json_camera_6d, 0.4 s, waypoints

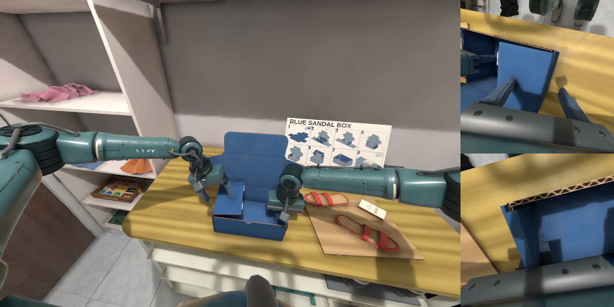R 180 236 564, 0 81 59, -99 -8 12, 9. L -40 151 539, 36 79 49, -92 22 32, 88. Base. Head 9 35. Camera 540, 0 -82 -58
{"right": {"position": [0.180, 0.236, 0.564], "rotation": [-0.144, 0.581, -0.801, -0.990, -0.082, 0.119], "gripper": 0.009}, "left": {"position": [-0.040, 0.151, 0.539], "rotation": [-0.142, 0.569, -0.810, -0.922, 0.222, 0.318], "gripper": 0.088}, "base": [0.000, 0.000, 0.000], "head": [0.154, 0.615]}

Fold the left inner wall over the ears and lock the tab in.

{"right": {"position": [0.180, 0.235, 0.564], "rotation": [-0.147, 0.579, -0.802, -0.989, -0.081, 0.123], "gripper": 0.000}, "left": {"position": [-0.022, 0.160, 0.543], "rotation": [-0.142, 0.570, -0.809, -0.951, 0.149, 0.272], "gripper": 0.072}, "base": [0.000, 0.000, 0.000], "head": [0.154, 0.615]}
